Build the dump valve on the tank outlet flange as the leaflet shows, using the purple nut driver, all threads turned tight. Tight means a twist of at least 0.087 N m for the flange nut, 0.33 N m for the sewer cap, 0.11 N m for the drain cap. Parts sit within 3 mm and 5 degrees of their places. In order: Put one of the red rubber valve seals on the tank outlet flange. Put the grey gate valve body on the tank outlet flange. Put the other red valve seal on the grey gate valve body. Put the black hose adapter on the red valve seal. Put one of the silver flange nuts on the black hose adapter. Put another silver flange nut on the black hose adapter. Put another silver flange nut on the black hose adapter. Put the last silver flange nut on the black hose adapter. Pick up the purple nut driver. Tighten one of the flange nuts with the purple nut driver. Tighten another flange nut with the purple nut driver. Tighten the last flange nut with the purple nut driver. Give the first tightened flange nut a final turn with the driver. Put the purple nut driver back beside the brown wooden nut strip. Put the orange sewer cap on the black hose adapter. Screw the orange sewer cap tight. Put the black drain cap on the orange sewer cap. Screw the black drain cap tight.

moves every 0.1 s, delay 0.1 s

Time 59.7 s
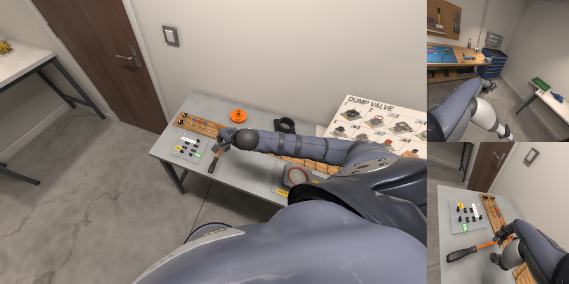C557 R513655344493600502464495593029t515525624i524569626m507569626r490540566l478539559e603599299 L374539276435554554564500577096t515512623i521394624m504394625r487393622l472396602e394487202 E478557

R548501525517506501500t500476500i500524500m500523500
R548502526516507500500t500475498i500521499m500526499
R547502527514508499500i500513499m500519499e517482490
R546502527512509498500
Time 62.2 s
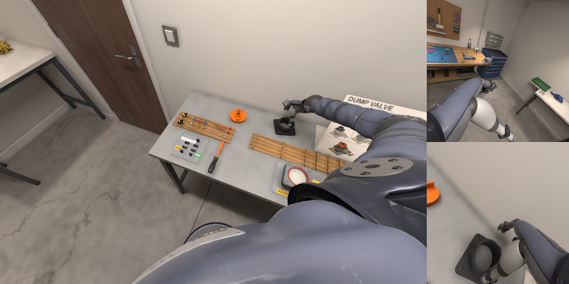C557 R604667397500600500511500599096t515487623i524606624m507606625r490540566l478539559e612580304 L374539276435554554564500577096t515512623i521394624m504394625r487393622l472396602e394487203 E478557

hold
hold
hold
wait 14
R503502495499500500500
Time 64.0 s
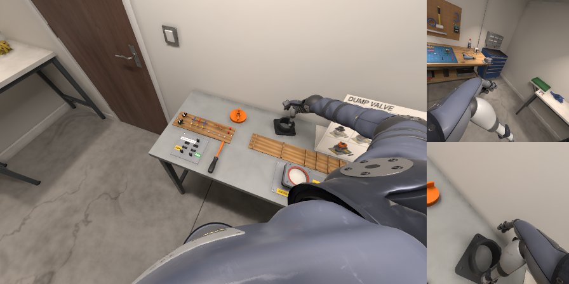C557 R604667397500600500511500599096t515487623i524606624m507606625r490540566l478539559e612580304 L374539276435554554564500577096t515512623i521394624m504394625r487393622l472396602e394487203 E478557

R506505490
R505509492
R502512497
R500514499
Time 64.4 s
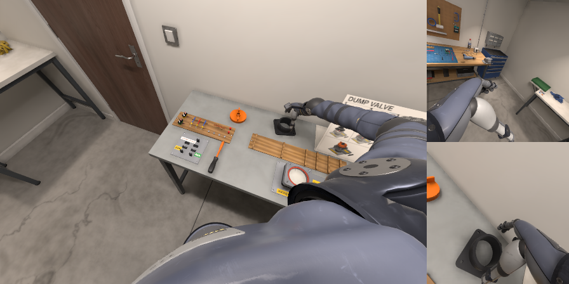C557 R605670395500600500511500599096t515487623i524606624m507606625r490540566l478539559e613580303 L374539276435554554564500577096t515512623i521394624m504394625r487393622l472396602e394487203 E478557

R500514500
R499514500
R500513500
R500513499
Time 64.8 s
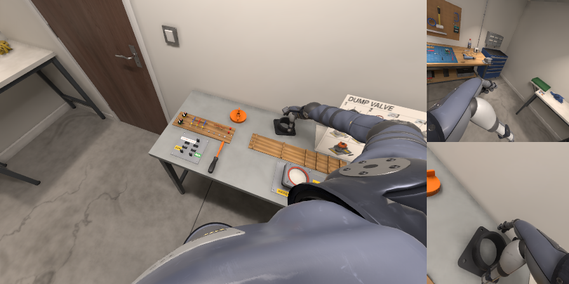C557 R605676394500600499511501599096t515487623i524606624m507606625r490540566l478539559e610583304 L374539276435554554564500577096t515512623i521394624m504394625r487393622l472396602e394487202 E478557

R500511500
R500507500
hold
hold
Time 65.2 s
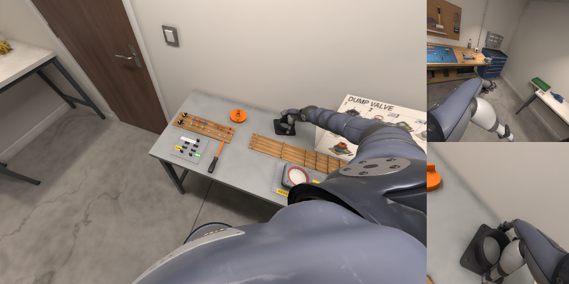C557 R605680394500600499511501599096t515487623i524606624m507606625r490540566l478539559e608587305 L374539276435554554564500577096t515512623i521394624m504394625r487393622l472396602e394487202 E478557

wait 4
Rt500507501i500496501m500497500
Rt500511501i500491501m500494500
Rt500510501m500494500
Rt500508500i500494500m500494500
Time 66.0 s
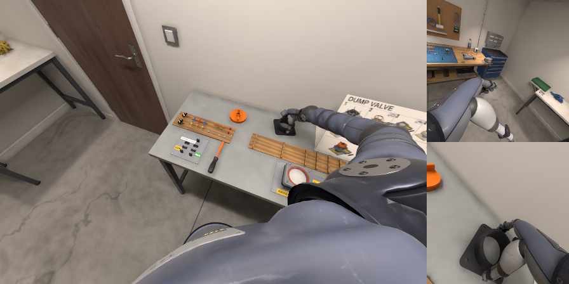C557 R605680394500600500511500599092t515494624i524601625m507603625r490540566l478539559e608587305 L374539276435554554564500577096t515512623i521394624m504394625r487393622l472396602e394487202 E478557

Rt500501500i500499500m500494500
Rt500500501m500494501
Rt500512501i500493501
Rt500527500i499487501m500492500r500500497l501500498
Rt501538497i499483501m500486499
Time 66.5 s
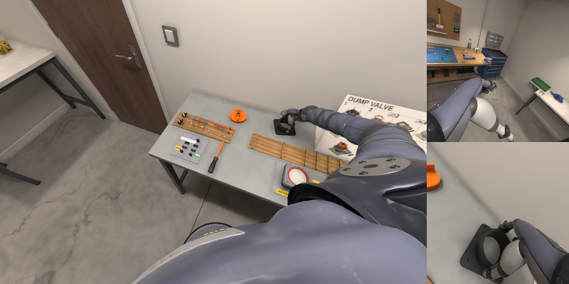C557 R605680394500600500511500599085t515497624i524597625m507597625r490540566l478539559e608587305 L374539276435554554564500577096t515512623i521394624m504394625r487393622l472396602e394487202 E478557

Ri499482501m499484499r500500497l501500497
Ri498481501r500500497
Rr500500497l500500498
Rm500483499r500500497l500500498
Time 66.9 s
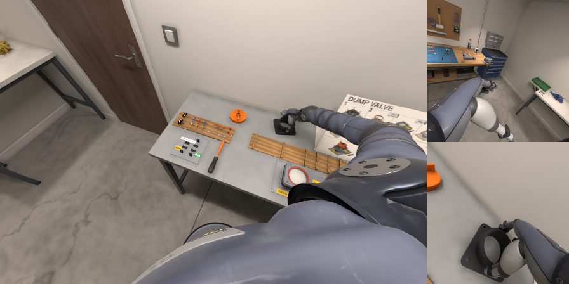C557 R605680394500600500511500599082t515500624i524597625m506598625r490540562l479539556e608587305 L374539276435554554564500577096t515512623i521394624m504394625r487393622l472396602e394487203 E478557

hold
R500492500r500501497l500501498
R500482500
R500472500501500499500
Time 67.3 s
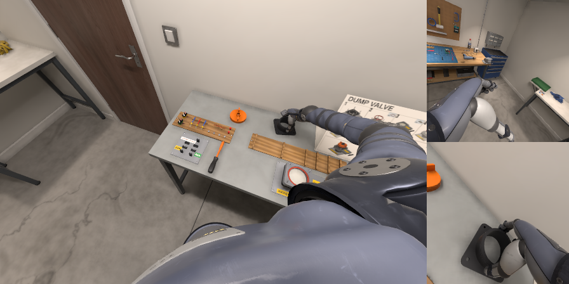C557 R605679394500600499511501599082t515500624i524597625m506598625r490540559l479540554e608586304 L374539276435554554564500577096t515512623i521394624m504394625r487393622l472396602e394487202 E478557

R498466498502499499500t503534497r499501499l500501498
R492461495504497499500
R485458492505496498500
R475459488505496498500i499480501r500501499l500501499
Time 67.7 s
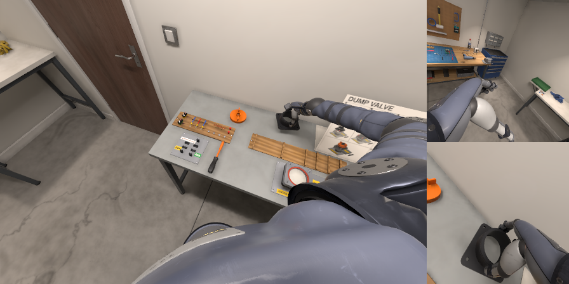C557 R604666394502600503510497599082t515500624i524597625m506598625r490541557l478541551e615577301 L374539276435554554564500577096t515512623i521394624m504394625r487393622l472396602e394487202 E478557

R467464484505495499500
R458476480505494499500
R453488478504493499500
R450496477503493500500
